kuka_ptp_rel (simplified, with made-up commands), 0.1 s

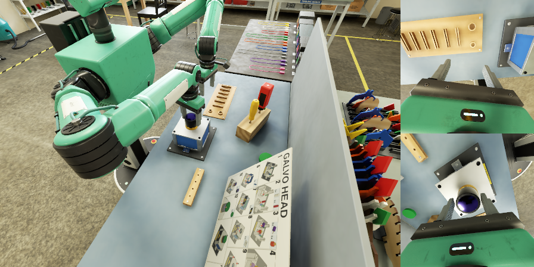R joints 110 34 -101 123 -76 82 15, 439 -93 137, 0 0 -100, -95 31 0, 65. L joints 120 39 -113 127 -73 74 65, 434 137 131, 0 0 -100, -26 -96 1, 80. Torso joints 568. Base. Camera 669 -586 666, -24 61 -75, 94 33 -3

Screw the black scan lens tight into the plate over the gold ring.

R: PTP_REL {A1 -0.65, A2 0.12, A3 0.85, A4 0.05, A5 -0.26, A6 0.67, A7 -10.92}
L: PTP_REL {A1 0.09, A2 0.01, A3 0.08, A4 -0.04, A5 0.15, A6 0.09, A7 -0.06}
SET_torso({t1 -1.1})
